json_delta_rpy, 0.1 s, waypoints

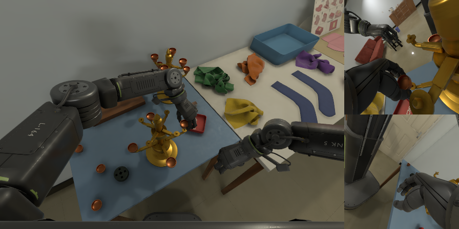R 293 -182 182, 0 0 -100, -26 97 0, 20, tips 13 23 105, 20 56 105, 5 56 106, -8 34 55, -18 33 50. L 476 -54 169, 0 0 -100, 69 73 0, 32, tips 13 -14 104, 21 -60 105, 5 -59 106, -8 -35 47, -18 -35 43. Base. Head 0 54. Camera 127 -2 727, 58 0 -81, 0 -100 0

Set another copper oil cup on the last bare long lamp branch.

{"right": {"position": {"x": -0.1, "y": -0.3, "z": -0.1}, "rotation": {"roll": 0.0, "pitch": 0.1, "yaw": 0.1}, "grip": 0.26, "thumb": {"thumb_x": -0.7, "thumb_y": -0.9, "thumb_z": 0.0}, "index": {"index_x": 0.0, "index_y": 0.1, "index_z": 0.0}, "middle": {"middle_x": 0.0, "middle_y": 0.1, "middle_z": 0.0}, "ring": {"ring_x": 0.0, "ring_y": -0.1, "ring_z": -0.3}, "little": {"little_x": 0.2, "little_y": 0.0, "little_z": 0.1}}, "left": {"position": {"x": -0.1, "y": -0.1, "z": -5.3}, "rotation": {"roll": 0.1, "pitch": 0.0, "yaw": -0.1}, "grip": 0.23, "thumb": {"thumb_x": 1.2, "thumb_y": -13.9, "thumb_z": -2.7}, "index": {"index_x": -1.0, "index_y": 6.7, "index_z": -0.8}, "middle": {"middle_x": 0.0, "middle_y": 6.4, "middle_z": -2.1}, "ring": {"ring_x": -0.3, "ring_y": 0.7, "ring_z": 0.7}, "little": {"little_x": 0.6, "little_y": 0.8, "little_z": 0.6}}, "base": {"forward": -0.9, "left": 0.2, "turn_left": 0.0}, "head": {"pan": 1.0, "tilt": -0.2}}
